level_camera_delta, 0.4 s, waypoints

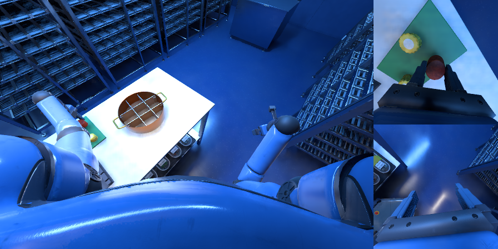R 424 612 307, 22 91 36, 95 -29 14, 94. L -682 684 399, 0 100 0, 7 0 100, 45. Base. Camera 755, 0 87 49, 100 0 0

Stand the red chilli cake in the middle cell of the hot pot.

R500500500 L512437511500500500499 B500500500
